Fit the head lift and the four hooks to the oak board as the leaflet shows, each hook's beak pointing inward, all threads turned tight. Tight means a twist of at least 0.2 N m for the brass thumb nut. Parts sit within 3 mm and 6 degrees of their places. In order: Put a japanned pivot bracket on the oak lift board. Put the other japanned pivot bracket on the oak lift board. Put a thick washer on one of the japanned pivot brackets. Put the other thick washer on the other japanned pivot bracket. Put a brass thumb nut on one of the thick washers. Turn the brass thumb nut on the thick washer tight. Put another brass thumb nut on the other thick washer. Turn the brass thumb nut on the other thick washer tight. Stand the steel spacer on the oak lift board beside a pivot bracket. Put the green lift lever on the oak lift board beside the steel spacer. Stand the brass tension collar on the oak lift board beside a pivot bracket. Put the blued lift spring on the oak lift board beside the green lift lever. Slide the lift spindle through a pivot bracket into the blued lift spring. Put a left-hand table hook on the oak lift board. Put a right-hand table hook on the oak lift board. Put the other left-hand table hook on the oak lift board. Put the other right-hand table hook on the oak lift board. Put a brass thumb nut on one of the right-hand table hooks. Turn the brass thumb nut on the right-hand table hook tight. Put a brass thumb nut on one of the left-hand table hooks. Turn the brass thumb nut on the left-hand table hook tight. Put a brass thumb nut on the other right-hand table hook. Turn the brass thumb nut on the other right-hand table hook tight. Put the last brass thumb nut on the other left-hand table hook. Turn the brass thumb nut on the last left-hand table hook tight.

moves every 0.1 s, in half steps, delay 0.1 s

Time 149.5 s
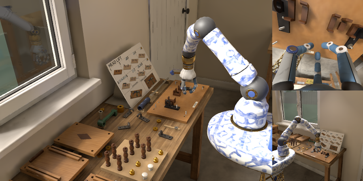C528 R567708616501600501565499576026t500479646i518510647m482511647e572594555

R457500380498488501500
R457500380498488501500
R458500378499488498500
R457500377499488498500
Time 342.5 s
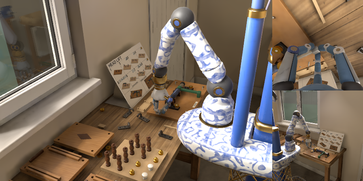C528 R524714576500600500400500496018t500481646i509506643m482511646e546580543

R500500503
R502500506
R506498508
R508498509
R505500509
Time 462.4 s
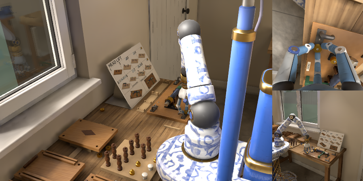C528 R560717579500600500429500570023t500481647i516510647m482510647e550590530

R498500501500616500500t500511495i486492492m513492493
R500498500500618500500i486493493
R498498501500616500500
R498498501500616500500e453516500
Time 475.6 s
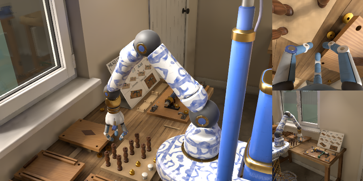C528 R468715524500600500410500544032t500476646i521512646m480512646e507588493

R474500509
R471500509i501502501
R474500506
R481500505m500503501
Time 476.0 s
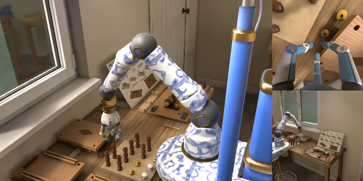C528 R462715526500600500410500544030t500476646i521511646m479510646e504590493

R487500506i500502501m500504501
Ri500502501
hold
Ri500502500
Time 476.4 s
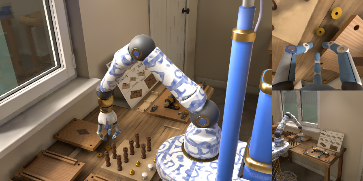C528 R460715527500600500410500544031t500476646i521512647m479511647e503592494

R497502500m500504500
R497500500
R502494499i500502500
R505486496
R504480483497500505500
R503480469493502511500t500499500i501499500m499499500
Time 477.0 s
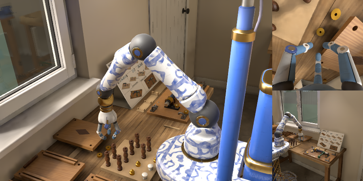C528 R460713526499600500410500544033t500476646i520513647m480515647e504591493

R501492463492502512500m499498500
R496506464493502511500
R495514475495502507500
R497516487m500499500
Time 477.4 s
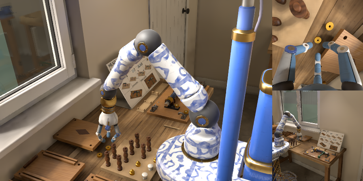C528 R459713518491599495411494546033t500476646i521512647m479513647e508587493

R499510496497500503500
R500502500498500501500
hold
R500500500
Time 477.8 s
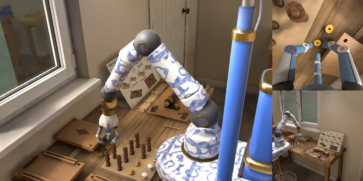C528 R459714517490599494411494546033t500476646i521512647m478512647e508588494

hold
R497504497503500495500
R495508497507500489500
R496510495507500489500
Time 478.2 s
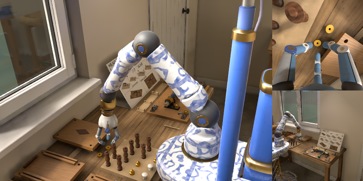C528 R459715517493600495411496546033t500476646i521512647m478512647e507588493

R499510498505500493500
R499510498
R499512498503500497500
R499512498
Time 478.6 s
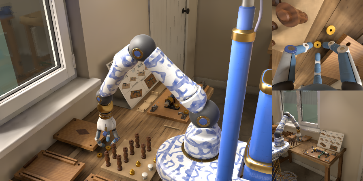C528 R458718516497600498411498546033t500476646i521512647m478512647e503590490

R499510498500500497500
R499510498502500496500
R499510498
R499510498502500499500
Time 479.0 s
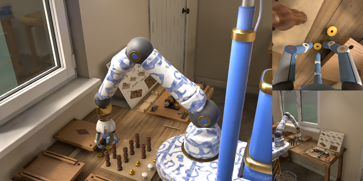C528 R458720516500600500411500546033t500476646i521512647m478512647e501592489

R501510502
R501512502
R500512500
R500508500
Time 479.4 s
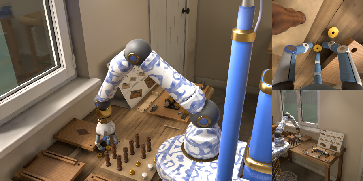C528 R458722516500600500411500546033t500476646i521512647m479512647e499594489

hold
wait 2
Rt500504501i495497500m505497500
Rt500510501i491495500m509495500
Rt500502499i496498498m504498498
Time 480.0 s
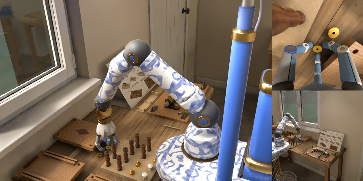C528 R458723516500600500411500546031t500476646i520512647m479512647e499595490

Rt500506497i491495496m509495496
Rt500510494i486492492m514492492
Rt500512495i484491492m515491492
Ri485492492
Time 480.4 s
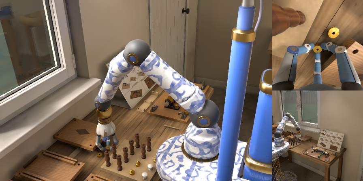C528 R458723516500600500411500546020t500481646i515508646m484509646e499595490

hold
Rm515492492
hold
hold
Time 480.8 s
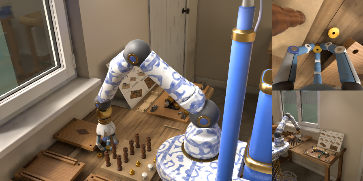C528 R458723516500600500411500546019t500482646i515508646m484509646e499595490

R500492500
R500480500
R504462505
R509444511
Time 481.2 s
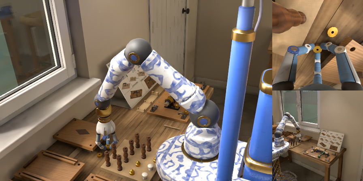C528 R458720516500600500411500546019t500482646i515508646m484509646e500593489

R518432524
R529428541500498500500
R544444562500496500500
R557462580499496498500
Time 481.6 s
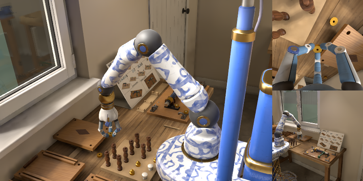C528 R463706523499600500411499545019t500482646i515508646m484509646e509586489

R564480592500494497500
R571494597502494499500i485494493m514490492
R573500600500494500500
R572500602500494500500
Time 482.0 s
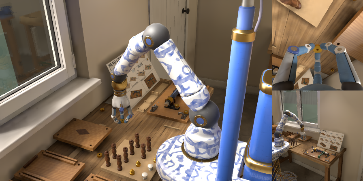C528 R478702544500600500409500541019t500482646i515508646m484508646e516583498

R572498602502494499500
R573498600502494499500
R572498602502494499500i486492492m516492492
R570500600502494499500
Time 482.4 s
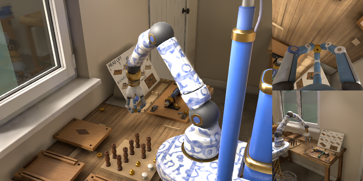C528 R494702566500600500407500537019t500482646i514509646m484508646e522585510

R570500600e519526554
R572500599500496500500e520530556
R569506596500494500500e522536557
R563514588503494500500
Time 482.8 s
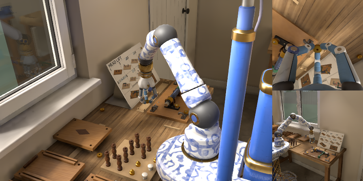C528 R509702588500600499406501533019t500482646i515508646m484508646e526591523

R548526570503496500500
R533532548
R518530524
R506524508
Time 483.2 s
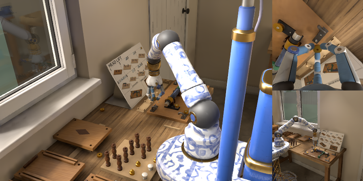C528 R519708602500600499405500531019t500482646i515508646m484508646e530600534

R500512503503498500500
hold
hold
hold
R500500497
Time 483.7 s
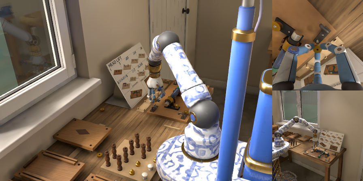C528 R519711603500600501405500530019t500482646i515508646m484508646e531602536

R502502496
R501504494
R501506492
R502506490
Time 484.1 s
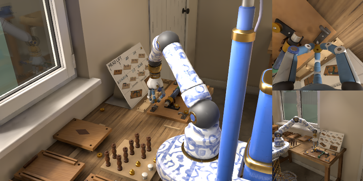C528 R519712602500600501405500530019t500482646i515508646m484508646e531602535

R502506493
R500508497
R500510497
R500512497
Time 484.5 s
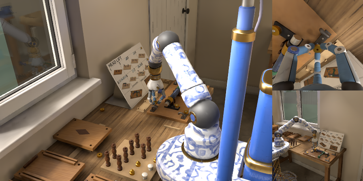C528 R520713600500600501405500530019t500482646i515508646m484508646e531602535

R499512498
R500510500
R500510500
R500510500
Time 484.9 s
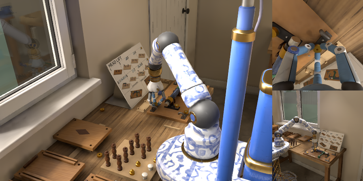C528 R520716600500600501405500530019t500482646i515508646m484508646e530603536

R500510500
R500506500
R500498500
hold
hold
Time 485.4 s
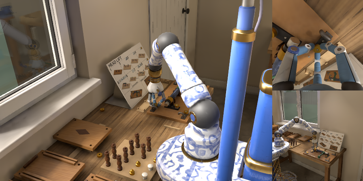C528 R520717600500600501405500530019t500482646i514508645m484508646e530604537

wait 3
R502500499498526501500t499510495i487493493
R502500499498550501500
R500500497499558498500
R500500497499562498500
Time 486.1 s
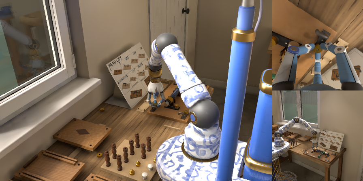C528 R520717600500600500415500552019t500482645i515508646m484509646e529604536

R500500497498582501500t499509497i487495494m514490492
R500500497498604501500
R500500497500616500500
R500502497499618498500
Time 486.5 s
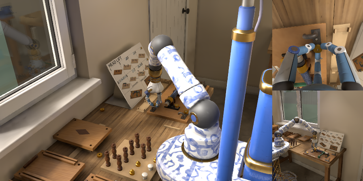C528 R520717600500600500466500594019t500483646i515508646m484509646e524605535

R500502497497618500500
R500500497498616501500
R500502497500616500500e463520487
R500502497499616498500
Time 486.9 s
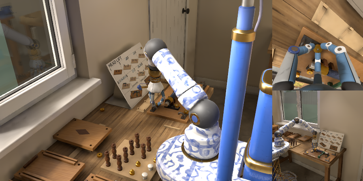C528 R520717600499600500552501585019t500483646i516509646m485509646e517608533

R500502497499616498500
R500502497500618500500t500506497i489495495m510491494
R499502496500618500500t500502499i496499498m503497498
R499502496497608500500t500500499i500501500m499500500
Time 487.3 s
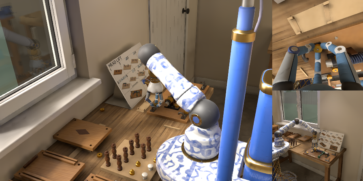C528 R520717601500600500599500513020t500482646i517508646m485509646e510613531

R499502496497568500500t500499500i500501500m498501500
R500502497500524500500t500499500i500502500m498501500
Rt500498500i500502499m497501500
Rt500498500i499502499m498501500
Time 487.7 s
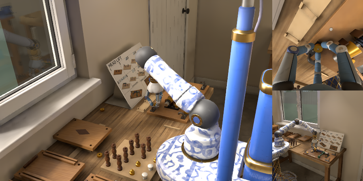C528 R520717600500600500596500472025t500481646i520509647m484511646e507616530

R500500500500492500500i499502499
R501496502500450500500
R503492503500406500500e518484506
R501494502500388500500
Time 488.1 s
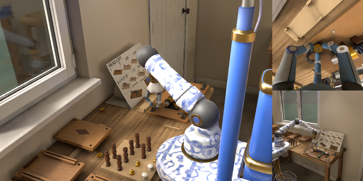C528 R520717600500600500600500498027t500479646i519511646m482511646e508615530

R498498501500384500500t500499500
R498498501501384502500i501500501m499500501
R500498500501384502500t500498501
R500498500500384500500m499500501
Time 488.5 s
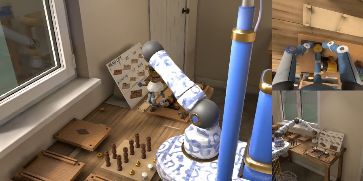C528 R520716601500600500565501576028t500478646i520511646m481512646e514610532

R500500500500384500500t500499500m499500500
R500500500500384500500
R500502497500384500500e526488507
R500502497500384500500
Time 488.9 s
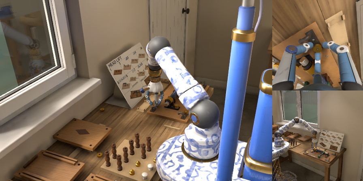C528 R520717600500600499482501598030t500477646i520511647m480512646e521607534

R502504499500384500500t500502500i497499500m502499500
R503502500500384500500t500504500i495498500m504498500
R500500500501400502500t500504500i495497500m504498500
R499500498500484500500t500502500i499499500m501500500
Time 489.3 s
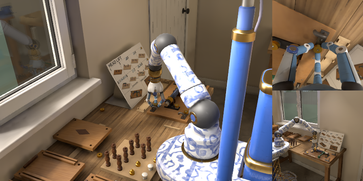C528 R520717600500600500413500549025t500480646i517510647m482511647e528605536

R500500500500570500500t500502499i496497498m504497498
R500500500500610500500t500505497i491495495m509494495
R499500498498618501500t500510495i487493492m514491492e461512488
R500500500498616501500i486494493
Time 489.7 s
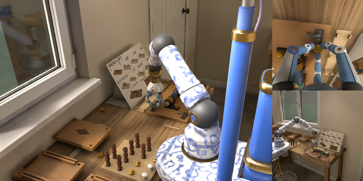C528 R520717600500600500447500585020t500482645i516508646m484511646e526605536

R500498500500616500500
R500498500500616500500
R500498500500616500500m512490494
R502498499499616498500i486496493
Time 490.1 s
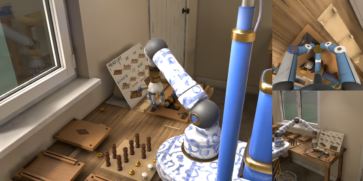C528 R520717601500600500532500595019t500483645i515507646m485511646e518608534

R502498499499616498500
R502498499500616500500
R502498499500616500500t500506498i489497495m508492495e468522490
R503500497500616500500t500502499i496499498m503497498
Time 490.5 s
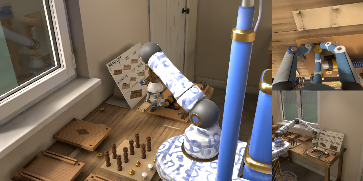C528 R520717601500600500594500534019t500483645i516507646m485511646e512612532

R502498496500600500500t500500499i500501500m500501500
R500496497500518500500t500499499i501501500m499501500
R502494499500430500500t500499500i500502500m498501500
R502494499500390500500t500499500
